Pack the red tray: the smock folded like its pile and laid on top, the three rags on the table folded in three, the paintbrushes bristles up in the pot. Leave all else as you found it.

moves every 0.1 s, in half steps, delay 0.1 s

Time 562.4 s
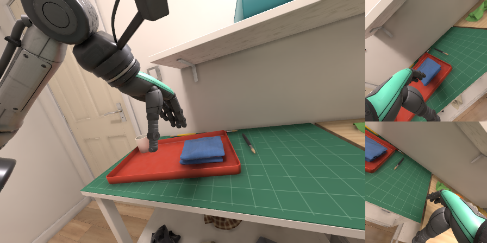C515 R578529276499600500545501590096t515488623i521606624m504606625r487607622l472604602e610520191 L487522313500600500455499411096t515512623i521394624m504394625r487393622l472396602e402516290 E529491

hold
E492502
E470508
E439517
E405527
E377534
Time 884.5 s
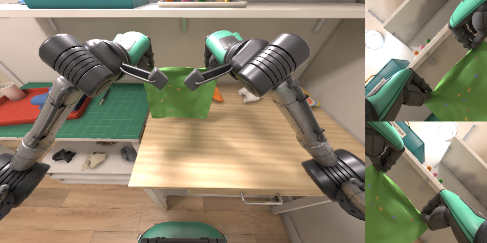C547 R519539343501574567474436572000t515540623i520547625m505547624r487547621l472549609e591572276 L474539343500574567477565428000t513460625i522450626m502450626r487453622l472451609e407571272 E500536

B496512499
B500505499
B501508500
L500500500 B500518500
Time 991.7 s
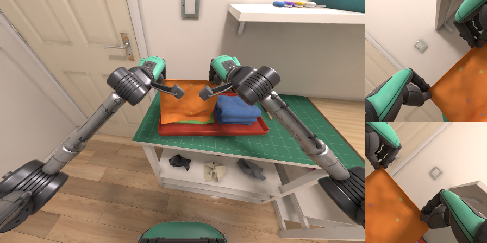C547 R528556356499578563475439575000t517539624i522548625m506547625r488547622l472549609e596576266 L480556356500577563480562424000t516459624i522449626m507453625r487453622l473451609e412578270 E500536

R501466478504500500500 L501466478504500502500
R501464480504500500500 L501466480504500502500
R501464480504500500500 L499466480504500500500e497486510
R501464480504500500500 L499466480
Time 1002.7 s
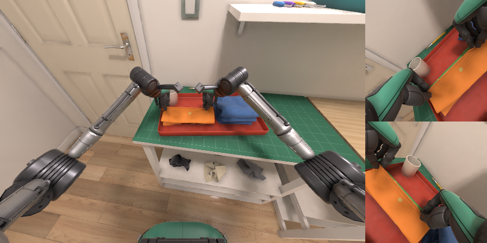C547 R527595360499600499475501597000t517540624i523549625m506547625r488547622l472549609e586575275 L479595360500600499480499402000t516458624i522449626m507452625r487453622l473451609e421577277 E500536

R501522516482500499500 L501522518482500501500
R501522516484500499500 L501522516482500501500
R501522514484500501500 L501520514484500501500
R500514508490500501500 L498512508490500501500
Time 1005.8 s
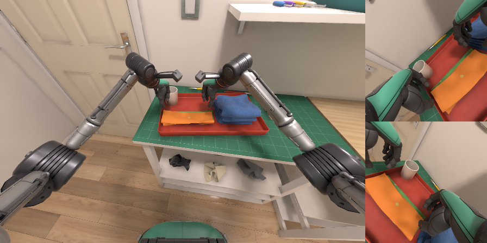C547 R527585359500600500474500597032t515524624i521570625m504571626r487571621l472573609e585571278 L479585359500600499479499402032t515477625i521430626m504430625r487429622l473427610e421573280 E500536

R499478484512498501500 L499478484t500501500
hold
R500500500500500500500 L500500500500500500500
hold
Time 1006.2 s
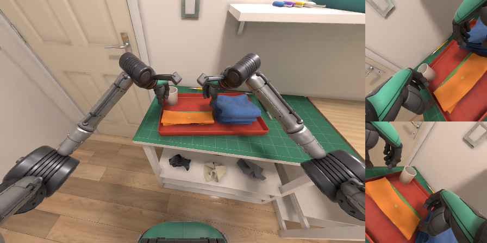C547 R527581356499600510473491596034t515522624i521571625m504572626r487572621l472574609e589573275 L479580356500600509478508403034t515478625i521429626m504429625r487428622l473427610e418574278 E500536

hold
B499496499
B497490498
B496482496
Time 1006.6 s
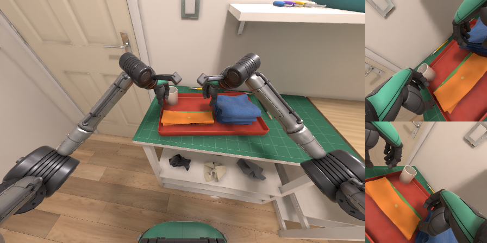C547 R527581356500600509473491596034t515522624i521571625m504572626r487572621l472574609e589573275 L479581356500600509478508403034t515478625i521429626m504429625r487428622l473427610e418574278 E500536

B494474495
B492467493
B490461492
B489456490
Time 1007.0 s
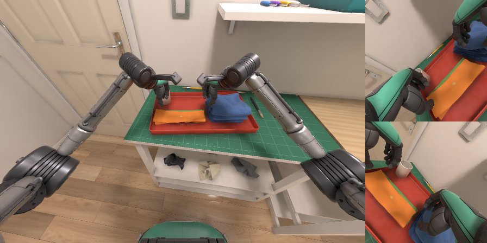C547 R527581356500600509473491596034t515522624i521571625m504572626r487572621l472574609e591572274 L479581356500600509478508403034t515478625i521429626m504429625r487428622l473427609e420574277 E500536

B488451490
B487447489
B486444488
B485443487
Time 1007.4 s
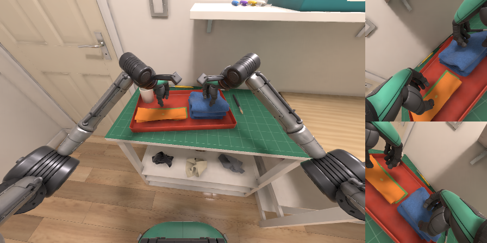C547 R527581356500600509473491596034t515522624i521571625m504572626r487572621l472574609e592572274 L479581356500600509478508403034t515478625i521429626m504429625r487428622l473427609e421574277 E500536

B485442488
B485442488
B486443488
B486446488
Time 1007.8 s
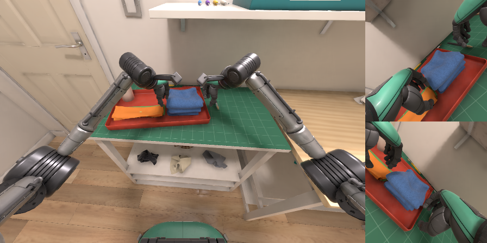C547 R527581356499600509473491596034t515522624i521571625m504572626r487572621l472574609e589573275 L479581356500600509478508403034t515478625i521429626m504429625r487428622l473427609e418574278 E500536

B487449489
B488453490
B490458491
B491464492
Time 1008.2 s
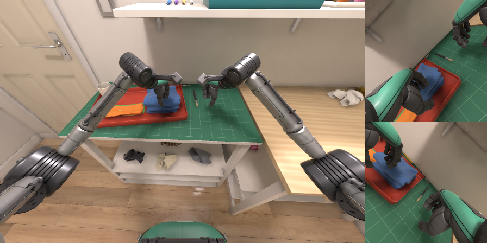C547 R527581356499600509473491596034t515522624i521571625m504572626r487572621l472574609e591573275 L479580356500600509478508403034t515478625i521429626m504429625r487428622l473427609e420574278 E500536

B493470494
B495477495
B496485497
B498493498
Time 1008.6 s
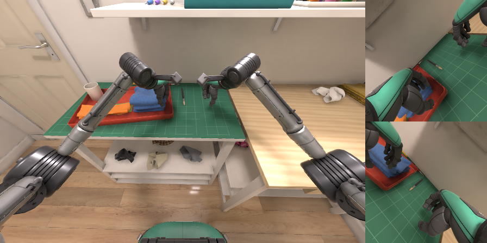C547 R527581356499600509473491596034t515522624i521571625m504572626r487572621l472574609e588573275 L479580356499600509478508403034t515478625i521429626m504429625r487428622l473427609e417574278 E500536

B499496500
B500492500
B500484500
B500475500
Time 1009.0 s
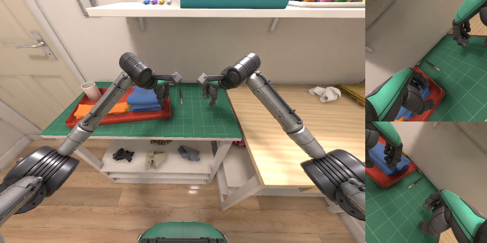C547 R527581356500600509473491596034t515522624i521571625m504572626r487572621l472574609e590573275 L479581356500600509478508403034t515478625i521429626m504429625r487428622l473427609e419574278 E500536

B500467500
B500460500
B500454500
B500449500
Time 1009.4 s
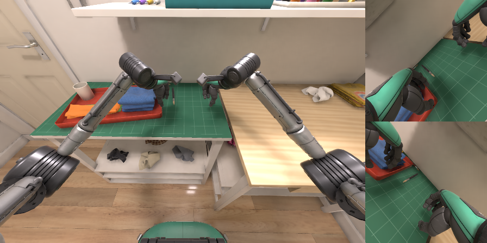C547 R527581356500600509473491596034t515522624i521571625m504572626r487572621l472574609e592573275 L479581356500600509478508403034t515478625i521429626m504429625r487428622l473427609e421574278 E500536

B499444500
B499440500
B500436500
B500435500
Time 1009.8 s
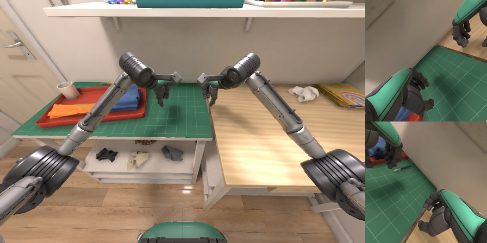C547 R527581356500600509473491596034t515522624i521571625m504572626r487572621l472574609e589572275 L479581356500600509478508403034t515478625i521429626m504429625r487428622l473427609e418574278 E500536

L502500502 B500434500
B499434500
B499434500
B499436500
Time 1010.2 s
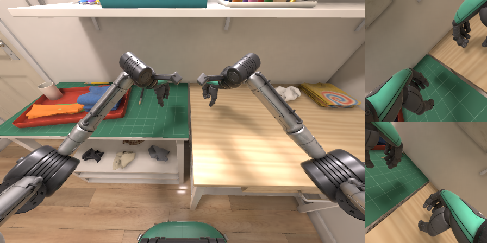C547 R527581356500600509473491596034t515522624i521571625m504572626r487572621l472574609e589572275 L479581356500600509478508403034t515478625i521429626m504429625r487428622l473427609e418574278 E500536

B500439500
B500443500
B500448500
B500454500
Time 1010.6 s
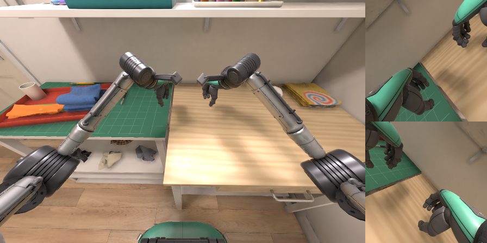C547 R527581356499600509473491596034t515522624i521571625m504572626r487572621l472574609e591573275 L479581356500600509478508403034t515478625i521429626m504429625r487428622l473427609e420574278 E500536

B500460500
B500466500
B500474500
B500482500
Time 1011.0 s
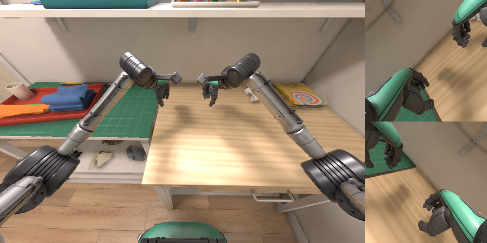C547 R527581356499600509473491596034t515522624i521571625m504572626r487572621l472574609e588573275 L479580356500600509478508403034t515478625i521429626m504429625r487428622l473427609e417574278 E500536

B499490500
B500494500
B502488498
B505474496
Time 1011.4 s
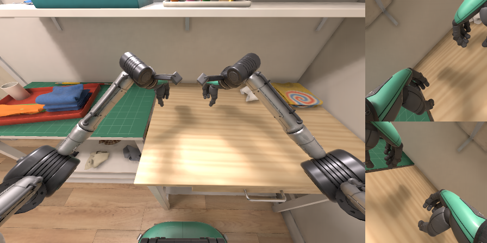C547 R527581356499600509473491596034t515522624i521571625m504572626r487572621l472574609e589573275 L479580356500600509478508403034t515478625i521429626m504429625r487428622l473427609e418574278 E500536

B507458494
B509447492
B509441490
B509440490
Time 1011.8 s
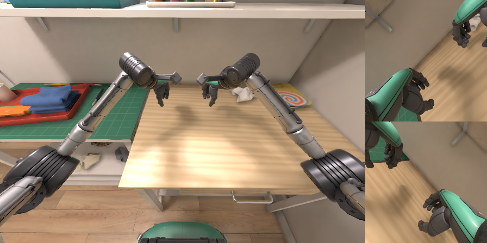C547 R527581356500600509473491596034t515522624i521571625m504572626r487572621l472574609e592572275 L479581356500600509478508403034t515478625i521429626m504429625r487428622l473427609e421574278 E500536

B509443491
B509450492
B507460494
B504473496
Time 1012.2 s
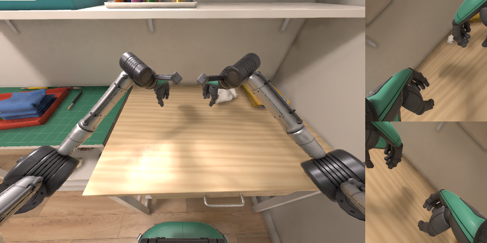C547 R527581356499600509473491596034t515522624i521571625m504572626r487572621l472574609e590572275 L479580356499600509478508403034t515478625i521429626m504429625r487428622l473427609e419574278 E500536

B502487498
hold
hold
hold
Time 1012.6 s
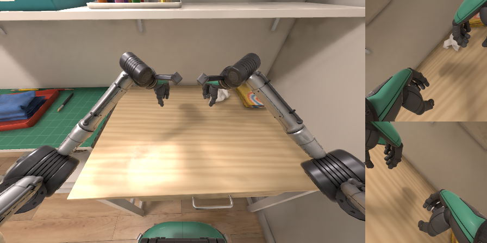C547 R527581356499600509473491596034t515522624i521571625m504572626r487572621l472574609e589573275 L479580356500600509478508403034t515478625i521429626m504429625r487428622l473427609e418574278 E500536

hold
hold
hold
hold
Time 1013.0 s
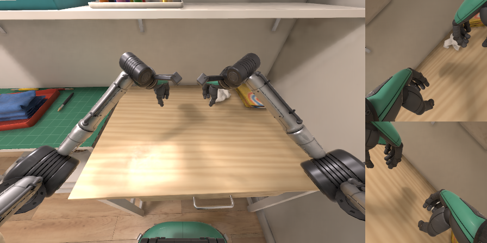C547 R527581356499600509473491596034t515522624i521571625m504572626r487572621l472574609e588573275 L479581356500600509478508403034t515478625i521429626m504429625r487428622l473427609e417574278 E500536

hold
hold
hold
R517504515498502500500 L484496495495500488500
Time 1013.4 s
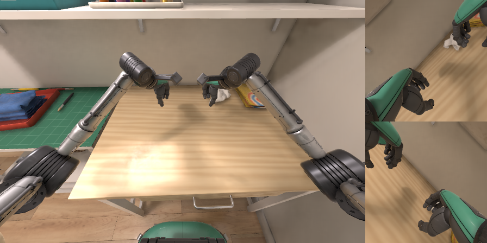C547 R527581356499600509473491596034t515522624i521571625m504572626r487572621l472574609e589573275 L479581356500600509478508403034t515478625i521429626m504429625r487428622l473427609e418574278 E500536

R531508528496504500500i500501500r500501500 L466494492491500474500
R538510536496506500500 L455492490488502469500
R538510536498506500500 L457492490486502469500t500499500
R540510536498506500500 L457494490486500471500
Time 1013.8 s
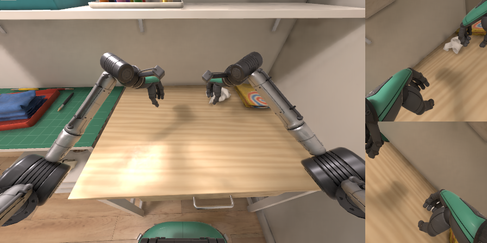C547 R534583363500600506477494597035t515522624i521572625m504572626r487573621l472574609e589571276 L472579353520598502479506403034t515478625i521429626m504429625r487428622l473427609e412577272 E500536

R540510536496506500500t500499500m500501500l500501500 L460494492488500471500i500501500m500501500r500501500
R540510536496506500500 L459494490488502469500
R538510536496506500500i500501500r500501500 L457494490486502469500l500501500
R538510536496506500500 L457494490486500471500
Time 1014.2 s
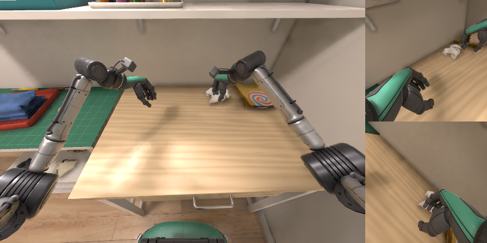C547 R542586371500600503481497598036t515522624i521572625m504572626r487573621l472575609e588569278 L464578351542591494479503402032t515477625i521430626m504430625r487429622l473427610e407580265 E500536

R540508536498506500500t500499500m500501500l500501500 L459494490488500471500
R542510536498508500500 L459494490488500469500
R538510534498506500500 L462496492488502471500
R521506521498504500500 L476498495493502482500
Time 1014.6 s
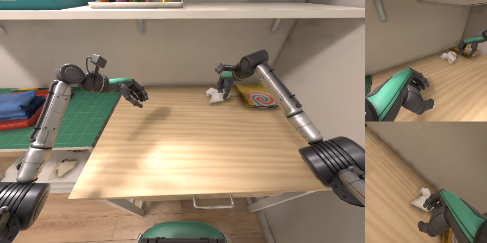C547 R549588378500600501485499599037t514521624i521573625m504573626r487574621l472575609e586567281 L457576348559580489480501402032t515477625i521430626m504430625r487429622l473427610e405582261 E500536

hold
L500498498
R502500498
hold
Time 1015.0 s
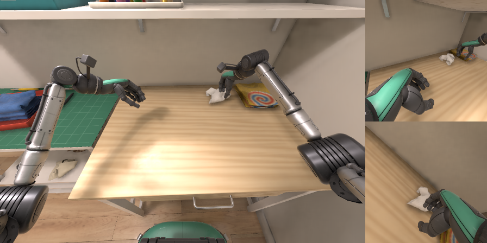C547 R551588380500600500486500599037t514521624i521573625m504573626r487574621l472576609e585565282 L456576348563577487479501402032t515477625i521430626m504430625r487429622l473427610e405583259 E500536

hold
hold
L502500500
hold
R500498500
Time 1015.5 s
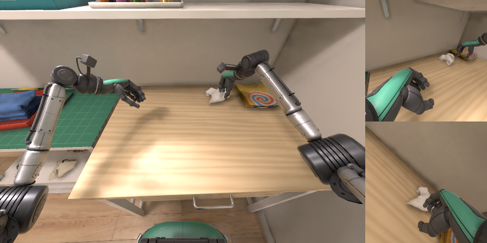C547 R551588380500600500486500599037t514521624i521573625m504573626r487574621l472576609e585566282 L456576348563577487479501402032t515477625i521430626m504430625r487429622l473427610e405583259 E500536

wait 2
R490506506500486498500t501501500i500499500m500499500r500499500l500499500
R481514513500472498500t501502500i500498500m500497500r500498500l500498500
R477518517500464500500t501505499m500498499
R477518517502464500500t500502500i500498500m500497500r500498500l501498500
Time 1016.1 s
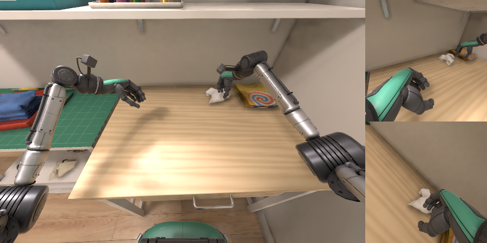C547 R549590381501600500476500597036t515522624i521572625m504572626r487573621l472575609e584565283 L456576348563577487479501402032t515477625i521430626m504430625r487429622l473427610e405583260 E500536

R479518517502466500500t500503500i500498500m500499500r500498500l501498500
R477518517500466500500t500507499i500496499m500498500r500497500l500497500
R477518517500464500500t499500500i500499500m500499500
R477518517500464500500t500504499i500497499m500497499r500497500l500497500
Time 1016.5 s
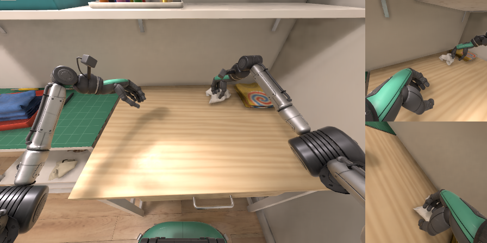C547 R544594385500600500452500588028t515526624i521569625m504570625r487570621l473572609e579563286 L456576348563577487479501402032t515477625i521430626m504430625r487429622l473427610e405583260 E500536

R481520515500466500500t500499501i500499501m500498500
R485520513500468500500t500502500i500499500m500499500
R490520508502480500500t501507498i500496499m500498499
R496522506t500499500i500499500m500499500
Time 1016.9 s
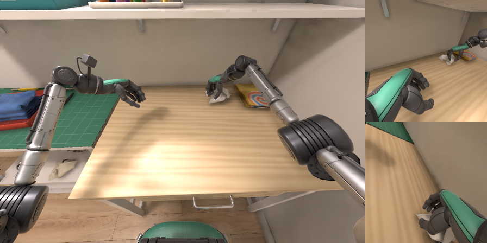C547 R539598388500600499432500573025t515528624i521567625m504567625r487567621l473569609e572558290 L456576348563577487479501402032t515477625i521430626m504430625r487429622l473427610e405582259 E500536

R500528502
R504526500i500502501
R504516500
hold
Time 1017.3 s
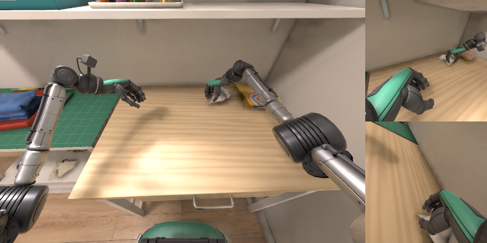C547 R539604388500600500429500571024t515528624i521566625m504567625r487567621l473569609e569558291 L456576348563577487479501402032t515477625i521430626m504430625r487429622l473427610e405583259 E500536

hold
hold
R500508500
R500516500
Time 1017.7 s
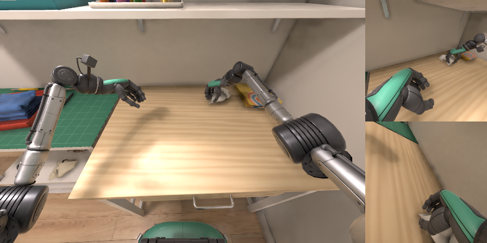C547 R539604389500600501430500571025t515527624i521567626m504567625r487567621l473569609e569558291 L456576348563577487479501402032t515477625i521430626m504430625r487429622l473427610e405583260 E500536

R498520500
R500518500
R500518500
R500516500
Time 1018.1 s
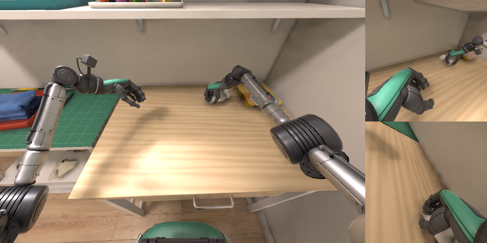C547 R539609389500600500430500571025t515527624i521567626m504567625r487567621l473569609e568559291 L456576348563577487479501402032t515477625i521430626m504430625r487429622l473427610e405582259 E500536

R500510500
hold
R500500500
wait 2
R502498502
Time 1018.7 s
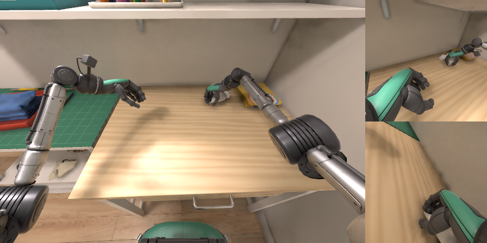C547 R539611389500600500429500571025t515527624i521567626m504567625r487567621l473569609e568559291 L456576348563577487479501402032t515477625i521430626m504430625r487429622l473427610e405583260 E500536

R504500506
R506500508
R506500506
hold
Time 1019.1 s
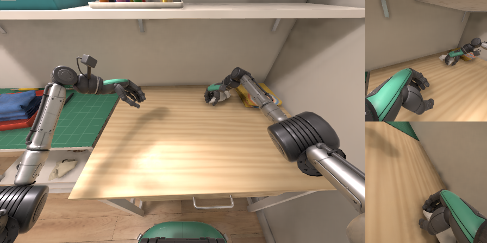C547 R540611390500600500430500571025t515527624i521567626m504567625r487567621l473569609e566557292 L456576348563577487479501402032t515477625i521430626m504430625r487429622l473427610e405583259 E500536

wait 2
R500500500
Rt500503500i500496500m500497500r500497500l500497500
Rt500504500i500494500m500495500r500495500l500495500
Rt500504500i500494500l500495500
